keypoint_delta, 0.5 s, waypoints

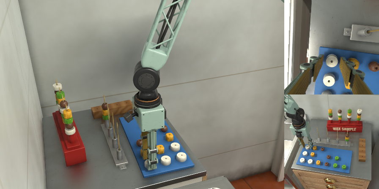R 4 744 900, 1 100 0, -27 0 96, 52. Camera 1689, -1 47 88, 100 3 0

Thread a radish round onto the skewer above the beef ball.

R501511501497499498497500498
